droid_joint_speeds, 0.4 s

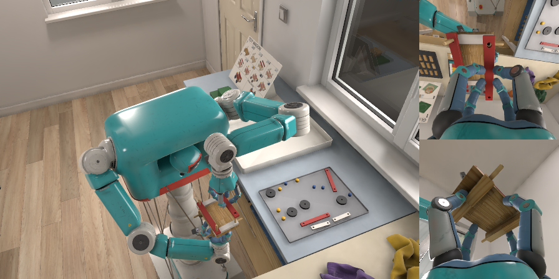R joints 43 1 -65 58 39 104 118, 384 0 303, -1 0 100, 100 0 1, 93, tips 0 -53 123, 39 0 123, 0 53 123, -41 0 124. L joints 106 35 -66 99 -72 98 -136, 380 33 377, 5 1 -100, -71 70 -3, 21, tips 0 17 122, 17 0 122, 0 -17 123, -17 0 123. Torso joints 472. Base. Camera 919 -254 1203, -66 31 -68, 48 88 -6

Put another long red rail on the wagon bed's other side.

[0.00, 0.00, 0.00, 0.00, 0.00, 0.00, 0.00, 0.38, 0.000, 0.000, 0.000, 0.000, 0.000, 0.000, 0.000, 0.000, 0.000, 0.000, 0.000, 0.000, -0.02, 0.00, -0.01, 0.02, -0.02, -0.02, 0.01, 0.95, 0.000, 0.000, 0.000, 0.000, 0.000, 0.000, 0.000, 0.000, 0.000, 0.000, 0.000, 0.000, 0.000, 0.000, 0.000, 0.000]
